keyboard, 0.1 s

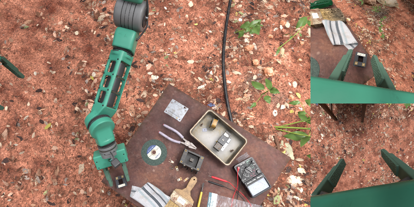R -448 647 264, 20 96 -19, -29 -12 -95, 104. L -135 895 1, 22 63 -75, -96 0 -28, 52. Base. Camera 943, 0 95 32, 100 0 0

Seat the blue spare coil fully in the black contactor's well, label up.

L> f5 s1
